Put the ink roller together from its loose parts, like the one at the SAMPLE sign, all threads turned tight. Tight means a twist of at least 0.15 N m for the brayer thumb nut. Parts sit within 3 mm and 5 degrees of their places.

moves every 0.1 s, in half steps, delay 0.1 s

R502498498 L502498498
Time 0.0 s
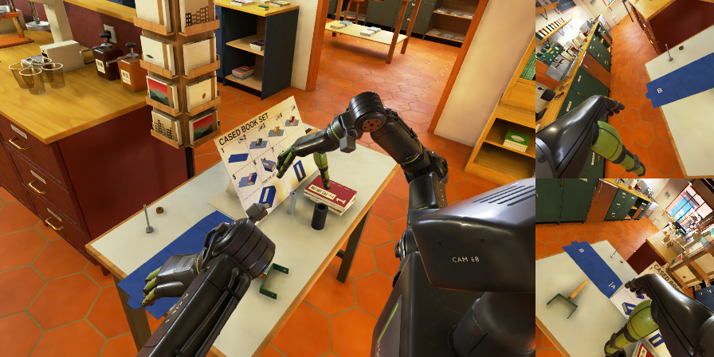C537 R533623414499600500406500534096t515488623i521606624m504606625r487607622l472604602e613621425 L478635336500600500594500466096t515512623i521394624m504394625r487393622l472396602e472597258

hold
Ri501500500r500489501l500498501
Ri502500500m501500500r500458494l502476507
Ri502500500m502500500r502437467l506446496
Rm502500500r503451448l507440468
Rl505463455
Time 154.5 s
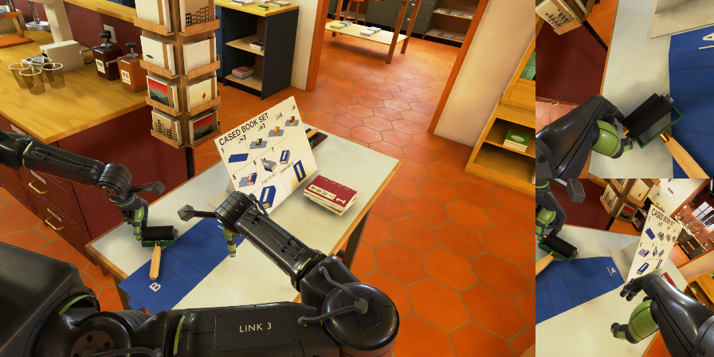C537 R494658393500600500503500600050t515514624i524579626m506580626r490540566l478540559e539601307 L424688423504594466502465406008t515470624i515436625m506457574r490460566l479461559e348612414

Lm500500497r500500497
Lt504467484i507535482m500500497r500500497l500500498
Lm500500497r500500497l500500498
Lm500500497r500500497l500500498
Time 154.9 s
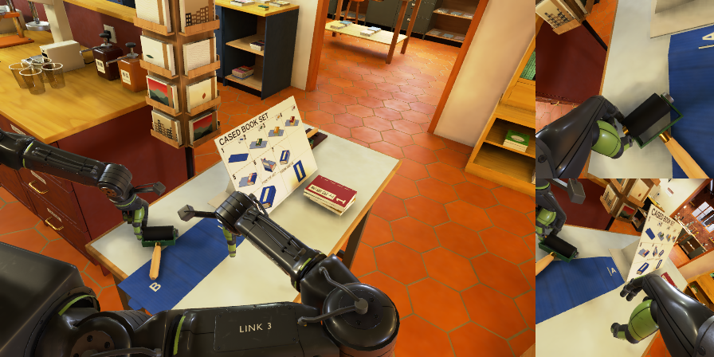C537 R494658393500600500503500600050t515514624i524579626m506580626r490540566l478540559e539601307 L424688423504594465502465406005t516467623i515438625m507457571r490460562l479460556e348612414

L498498498508500501500
L499498496521500503500t503468485m500500497r500499497l500499498
L499496492529500503500
L499496492531500503500t503470486i506534483m500500497r500499498l500499498e522486500
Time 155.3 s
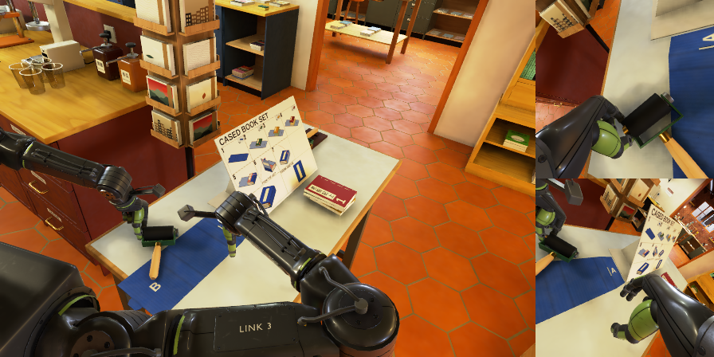C537 R494658393500600500503500600050t515514624i524579626m506580626r490540566l478540559e539601307 L424688423503596472502472404005t515466623i516437625m507457567r490459559l478460553e349612414

L499498494531500503500
L501498494531500503500t503471487i506534483m500499498r500499499l500499499
L499500492533500505500
L499504492531502505500t503472488i505532484m500499499r499499499
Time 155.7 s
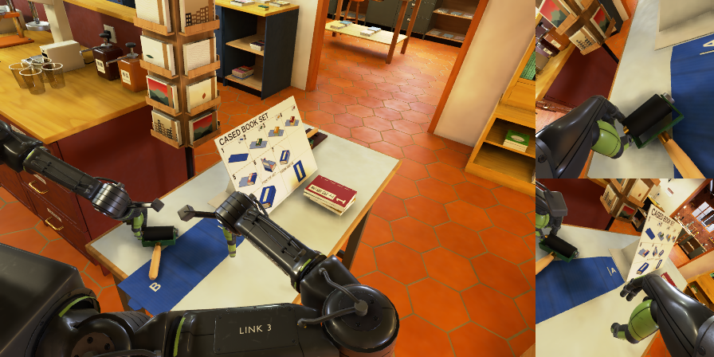C537 R494658393500600500503500600050t515514624i524579626m506580626r490540566l478540559e539601307 L424687423501600494503494400004t515466623i516438625m507456564r490458557l478459551e354610414

L499506492531502503500t503473488i505531485r499499499
L498506490531500503500i505530485
L499506492531500503500t503474489e546510497
L499506492531500505500e552514494
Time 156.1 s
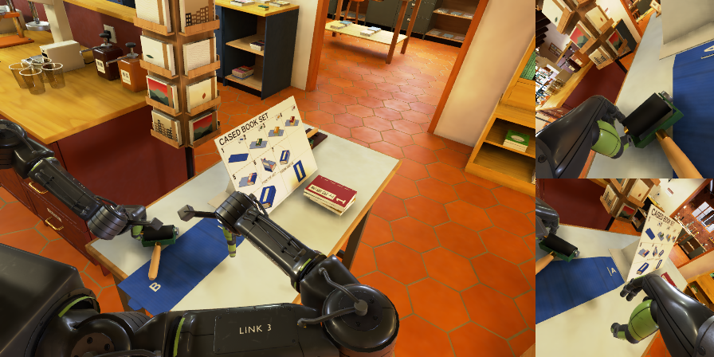C537 R494658393500600500503500600050t515514624i524579626m506580626r490540566l478540559e539601307 L424687423498598518503518402004t515466623i517438625m507455563r490457556l478458551e362611414

L499506494525500504500t504474489i506532484e538514496
hold
Lt504475489i506531485
Lt502483493i504521490
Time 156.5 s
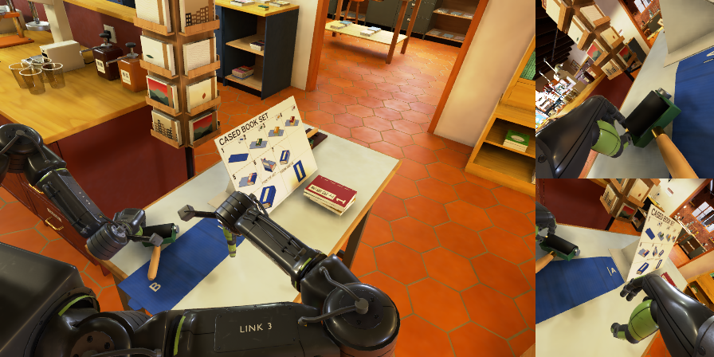C537 R494658393500600500503500600050t515514624i524579626m506580626r490540566l478540559e539601307 L424687422496594534502534406000t515461622i516443624m507455563r489457556l478458551e369612413

Lt501488496i503517493m500500501r500500501
Lt501493498i502512496m500500502l501501501
Lt501497499i501507498m500500501
L498506498t500499499i500502499m500500499r500500499l500499500
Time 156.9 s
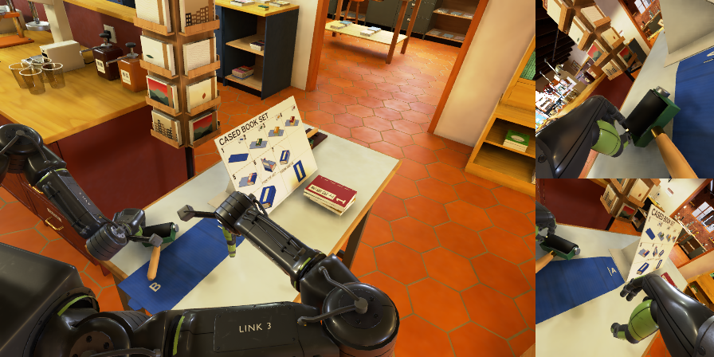C537 R494658393500600500503500600050t515514624i524579626m506580626r490540566l478540559e539601307 L424687422496594534502534406000t515462622i516442624m507455564r490457557l478458551e369612413

Lt500501500i500499500l500499499
Lt500503500i500497500
Lt500508501i500494500m500500501r500500501l500501501
Lt500513502i500490501m500500504r500502503
